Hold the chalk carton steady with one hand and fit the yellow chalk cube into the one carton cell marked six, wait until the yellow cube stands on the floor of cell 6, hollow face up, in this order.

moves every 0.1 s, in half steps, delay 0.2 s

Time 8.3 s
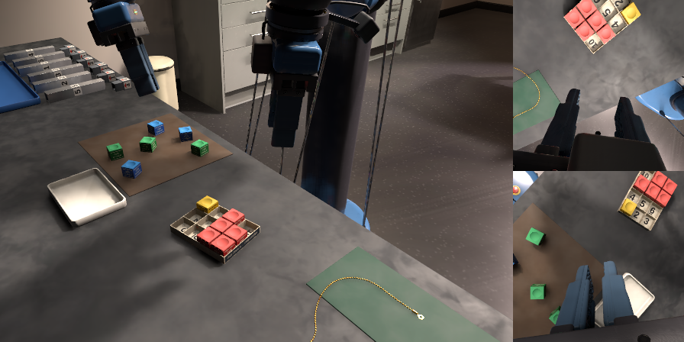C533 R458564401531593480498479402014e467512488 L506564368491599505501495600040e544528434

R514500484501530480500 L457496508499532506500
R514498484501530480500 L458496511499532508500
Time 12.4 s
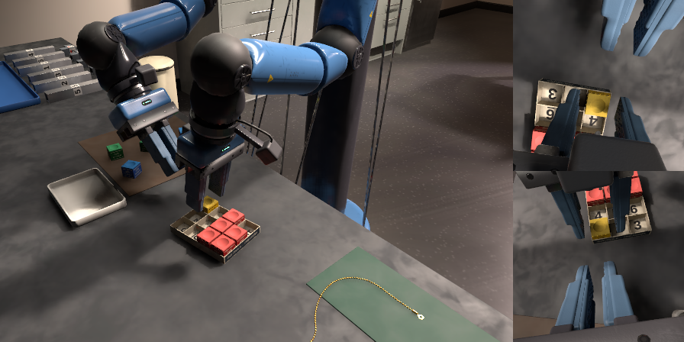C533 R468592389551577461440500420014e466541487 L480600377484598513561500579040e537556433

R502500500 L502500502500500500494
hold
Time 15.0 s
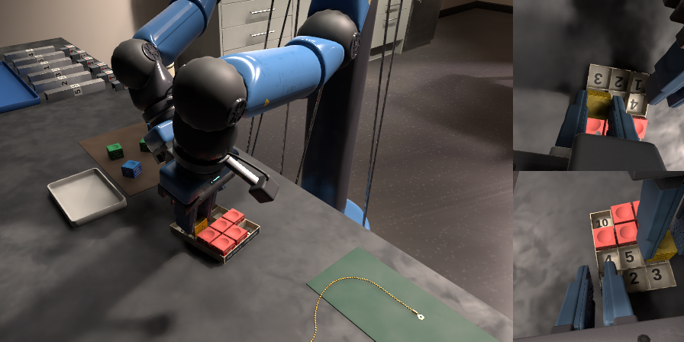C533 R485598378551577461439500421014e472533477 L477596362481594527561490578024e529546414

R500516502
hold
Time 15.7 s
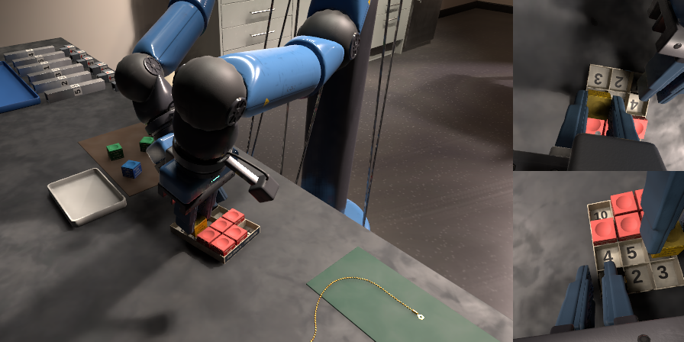C533 R484602378551577461439500421014e471532475 L477596362481595527561490578024e529546415

R500498500500500500497
hold
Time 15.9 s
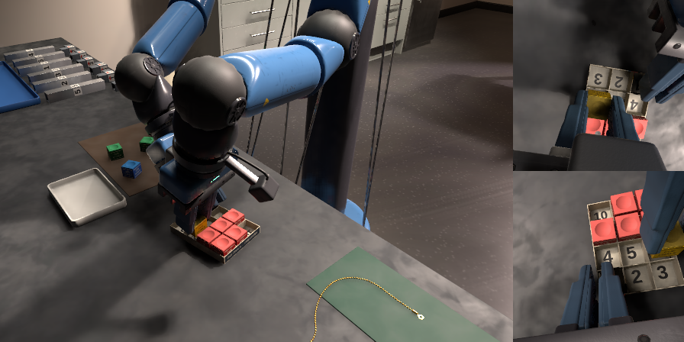C533 R484602378551577461439500421009e471532475 L477596362481595527561490578024e529546415

R500500500500500500497
hold
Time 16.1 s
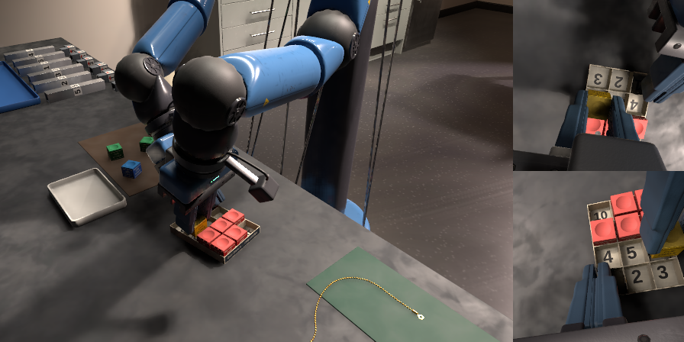C533 R484602378551577461439500421001e471532475 L477596362481595527561490578024e529546415

hold
L498502500
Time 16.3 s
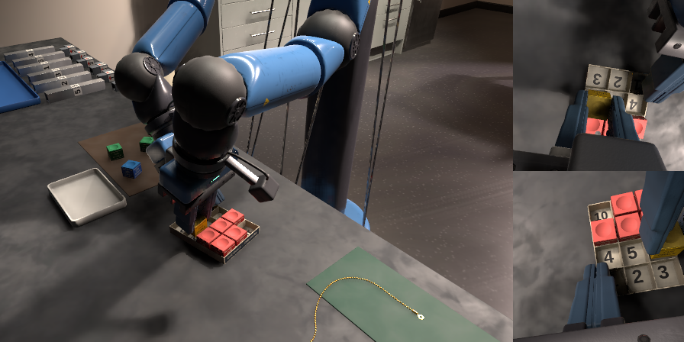C533 R484601378551577461439500421000e471532475 L477596362481595527561490578024e529546415

L498506500
L498506500
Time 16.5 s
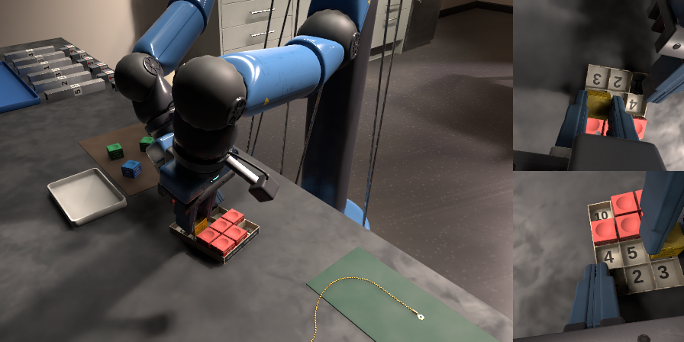C533 R484601378551577461439500421000e471532475 L477596362481595527561490578024e529546414

hold
L500502498
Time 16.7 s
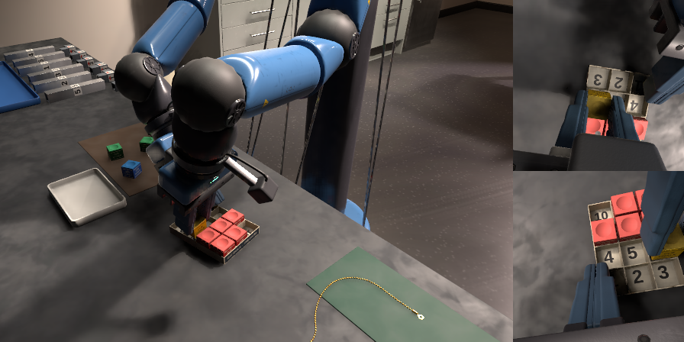C533 R484601378551577461439500421000e471532475 L477597362481595527561490578024e529546414

hold
L501500496
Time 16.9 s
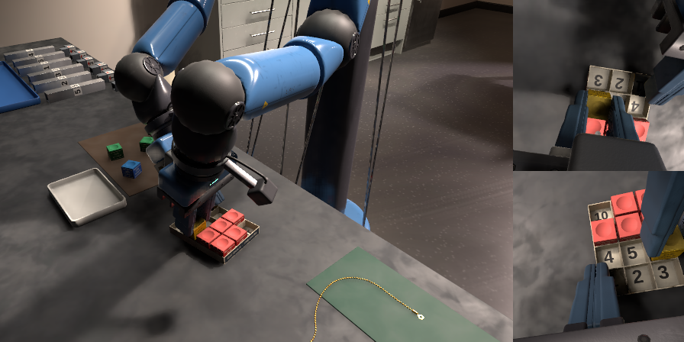C533 R484601378551577461439500421000e471532475 L477597362481595527561490578024e529546414

L501502496496498499500
L500506500488498498500
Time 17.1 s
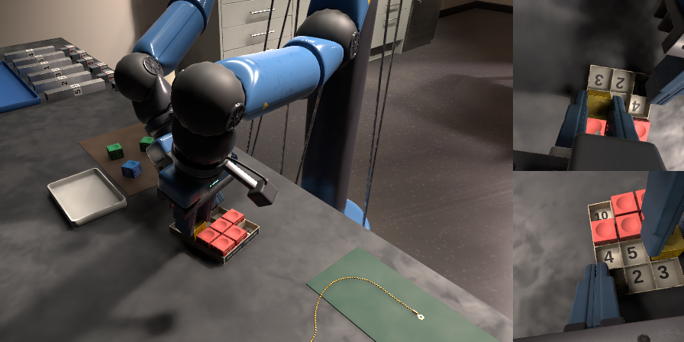C533 R484601378551577461439500421000e471532475 L477598362481595527561490578024e529546414

L499508504480500497500
L499510504482500498500
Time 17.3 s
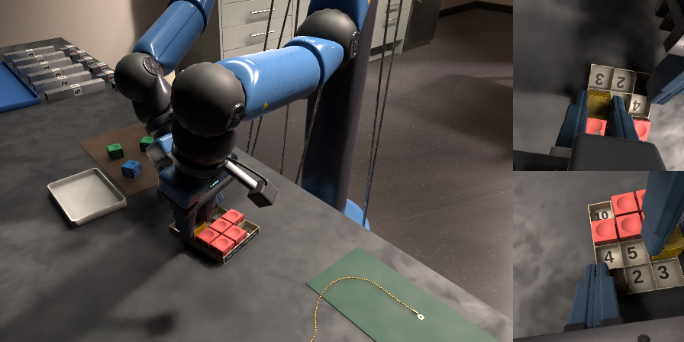C533 R484601378551577461439500421000e471531475 L477598361482595525561491579024e530547416

L499512504486500498500
L500510502
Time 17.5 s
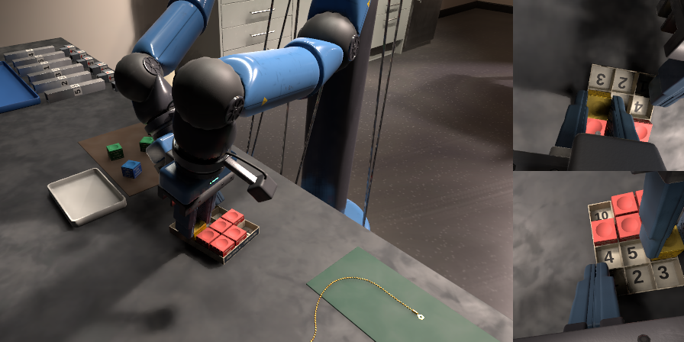C533 R484601378551577461439500421000e471532475 L477599362483597517561497579024e530549419

L500506502
L500502500
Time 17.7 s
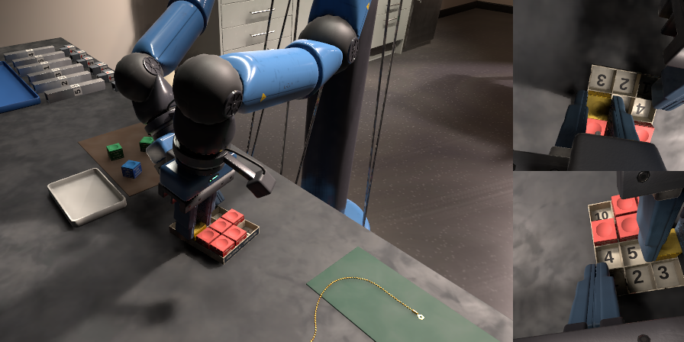C533 R484601378551577461439500421000e471532475 L477600362483598513561500580024e531550421

L500502500
hold
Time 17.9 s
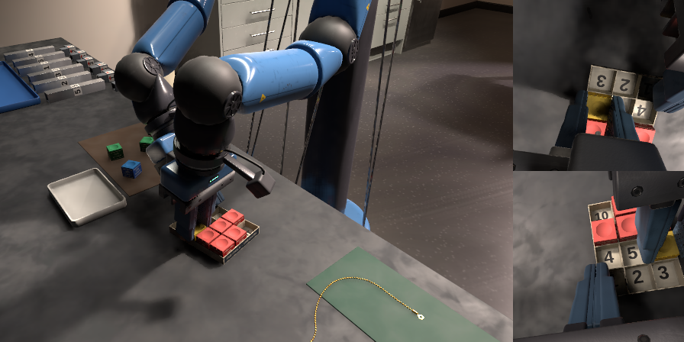C533 R484601378551577461439500421000e471532475 L477601362483598513561500580024e531550421

hold
L500502500500500500515
L500502500500500500513
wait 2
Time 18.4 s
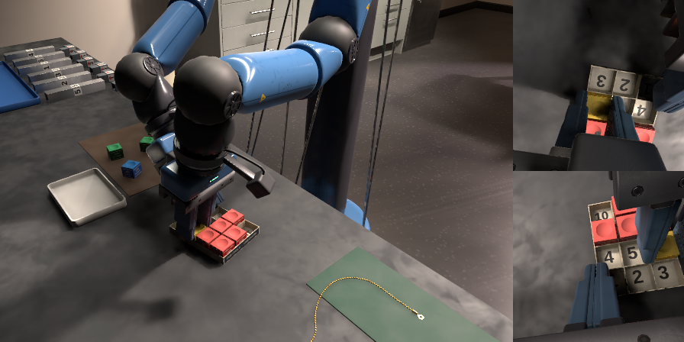C533 R484601378551577461439500421000e471532475 L477601362483598513561500580025e531550421

hold
hold
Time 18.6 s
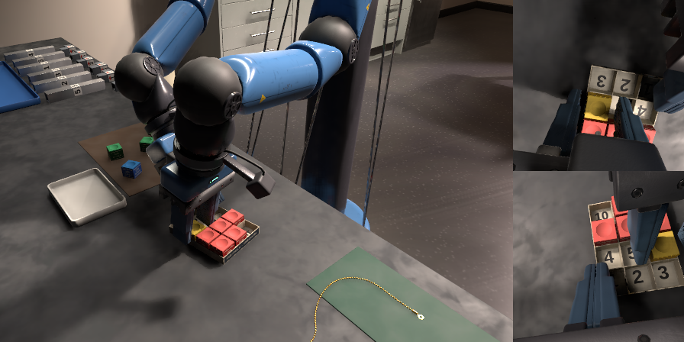C533 R484601378551577461439500421000e471532475 L477601362483598513561500580039e531550421

L502492500
L504478499
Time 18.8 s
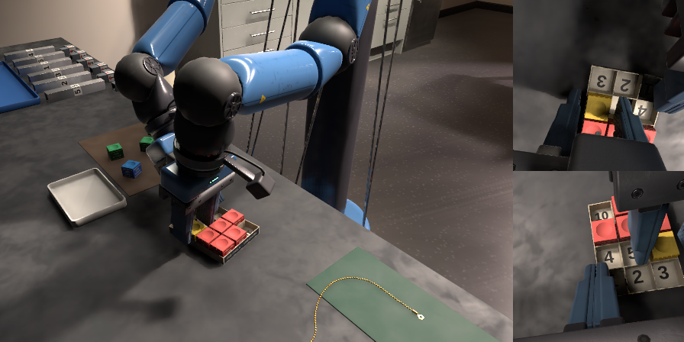C533 R484601378551577461439500421000e471532475 L477601362483598513561500580037e531550421

R502500502500500500514 L507462493498500500500
L510450487
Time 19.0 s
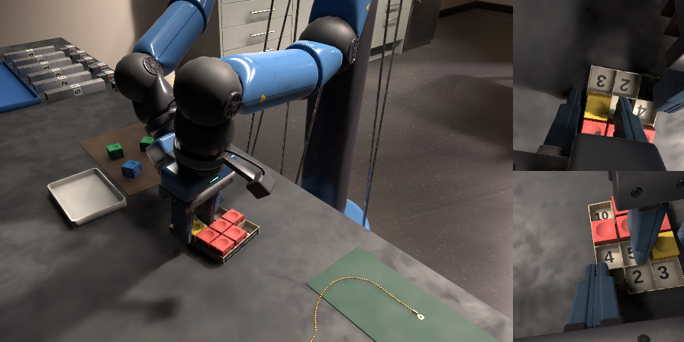C533 R484601378551577461439500421000e471532475 L477600362483598513561500580037e531550421

L513440479498500502500
R500500500 L518434468496498503500
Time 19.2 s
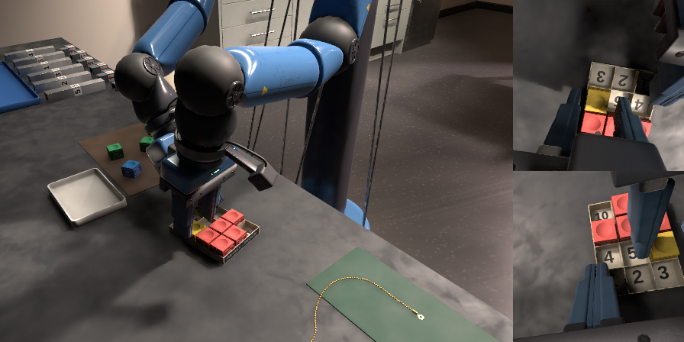C533 R484601378551577461439500421000e471532475 L478595361483598512561501580037e531549420

R500490498 L520440466493498505500
R500476500 L516456474
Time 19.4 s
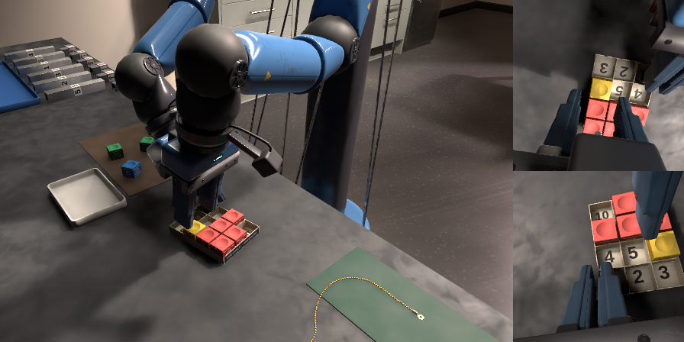C533 R485602378551577461439500421014e471532475 L480588358482598511560502580037e531548418

R498462502 L510472485498500502500
R493452505
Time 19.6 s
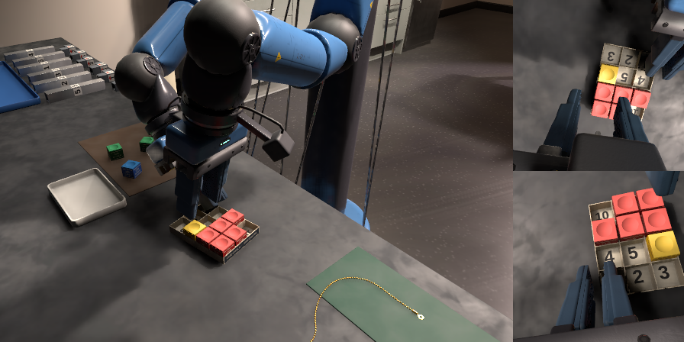C533 R485600378551577461439500421014e472533476 L482582355480598508560505580037e531547416

R487440510
R477436519
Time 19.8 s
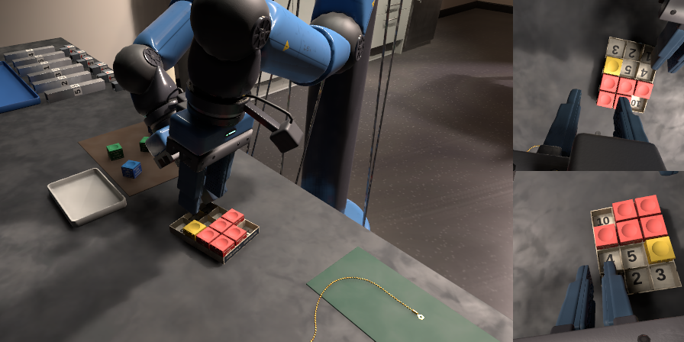C533 R484596378551577461439500421014e472535478 L483580353480598508560506580037e532547415

R475440519
R480456516 L500500500
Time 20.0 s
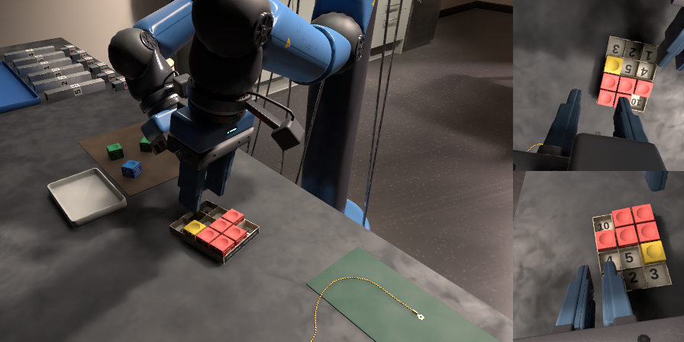C533 R482589380551577461439500421014e471537481 L483580353480598508560506580037e532547415

R489472509
R496488503
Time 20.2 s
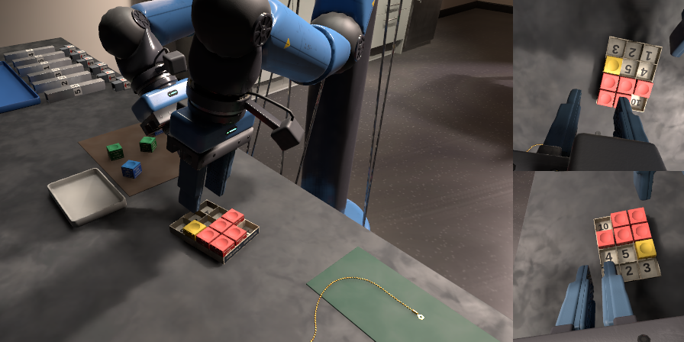C533 R480583382551577461439500421014e470538482 L483580354480598508560506580037e532547415

R500498502
hold
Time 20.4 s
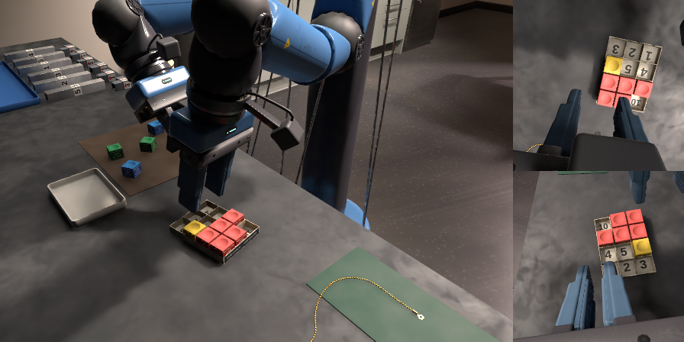C533 R479580383551577461439500421014e470539483 L483580353480598508560506580037e532547415

hold
hold
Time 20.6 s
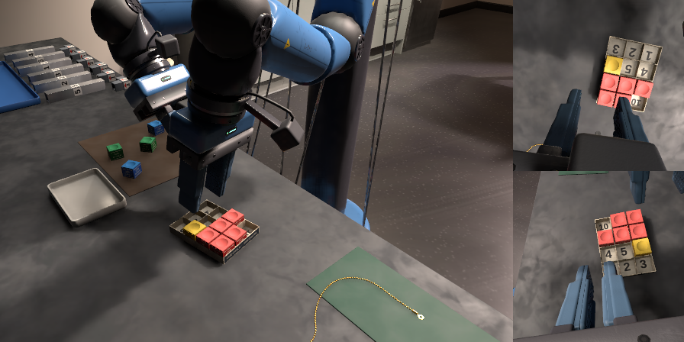C533 R479580383551577461439500421014e470539483 L483580353480598508560506580037e532547415

hold
hold
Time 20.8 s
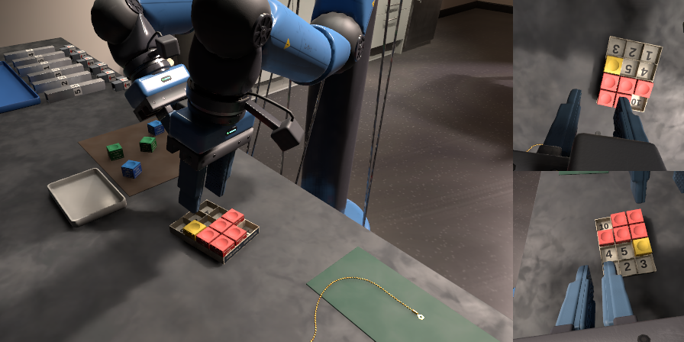C533 R479580383551577461439500421014e470539483 L483580353480598508560506580037e532547415

hold
hold
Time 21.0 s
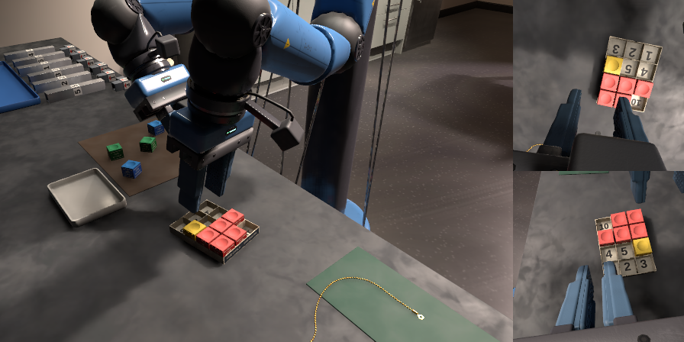C533 R479580383551577461439500421014e470539483 L483580353480598508560506580037e532547415

hold
hold
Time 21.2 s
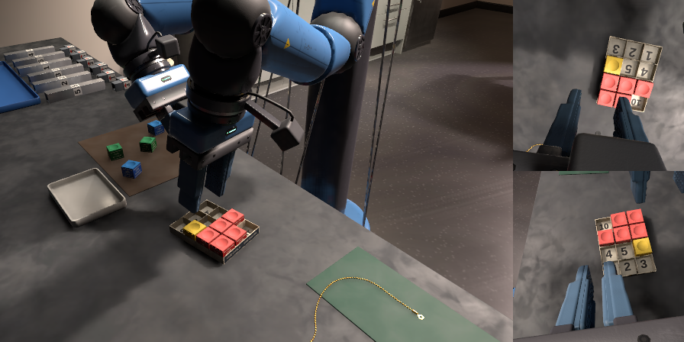C533 R479580383551577461439500421014e470539483 L483580353480598508560506580037e532547415

hold
hold
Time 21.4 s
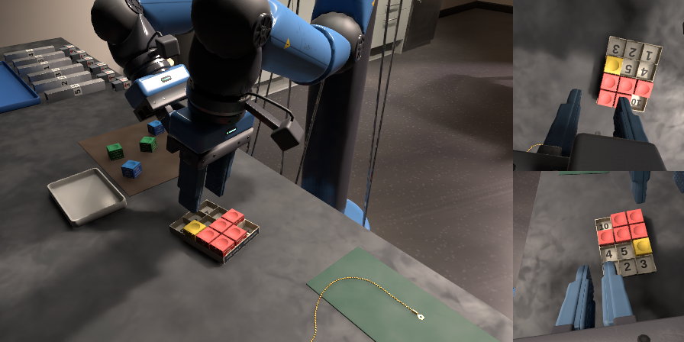C533 R479580383551577461439500421014e470539483 L483580353480598508560506580037e532547415

hold
hold
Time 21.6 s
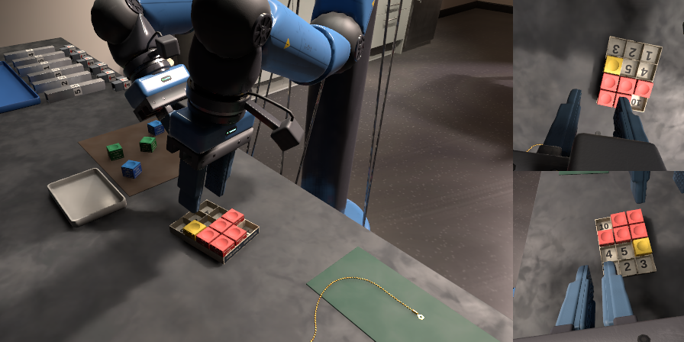C533 R479580383551577461439500421014e470539483 L483580353480598508560506580037e532547415

hold
hold
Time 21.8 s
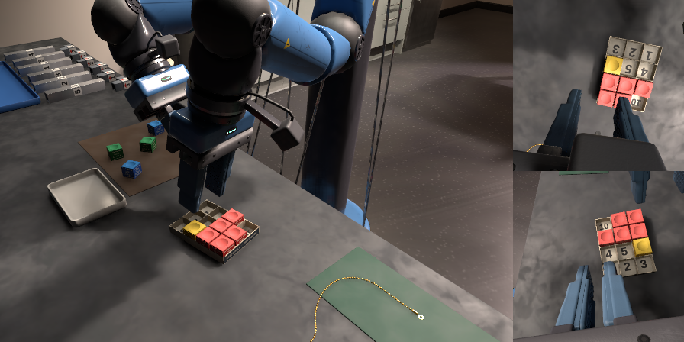C533 R479580383551577461439500421014e470539483 L483580353480598508560506580037e532547415

done
